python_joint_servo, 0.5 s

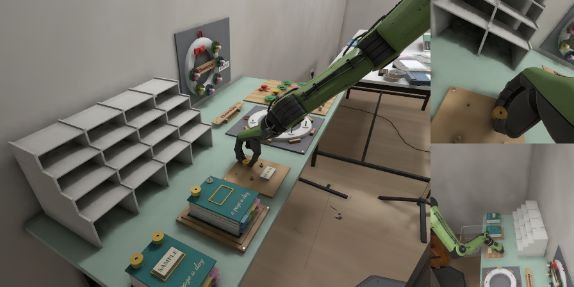R joints -18 41 87 -59 94, 335 -516 17, 10 1 -100, 25 -97 2, 18, tips 15 31 124, 23 64 125, 6 64 125, -10 41 64. Torso joints 846. Base. Camera 729 56 518, -38 -76 -53, -88 48 -5
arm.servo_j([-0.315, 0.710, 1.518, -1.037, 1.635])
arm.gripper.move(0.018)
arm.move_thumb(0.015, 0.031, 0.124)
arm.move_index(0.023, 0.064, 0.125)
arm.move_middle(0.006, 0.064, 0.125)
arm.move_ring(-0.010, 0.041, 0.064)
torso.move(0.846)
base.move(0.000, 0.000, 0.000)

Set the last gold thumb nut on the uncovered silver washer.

arm.servo_j([-0.295, 0.724, 1.594, -1.126, 1.632])
arm.gripper.move(0.003)
arm.move_thumb(0.016, 0.043, 0.121)
arm.move_index(0.022, 0.057, 0.123)
arm.move_middle(0.005, 0.057, 0.123)
arm.move_ring(-0.010, 0.041, 0.060)
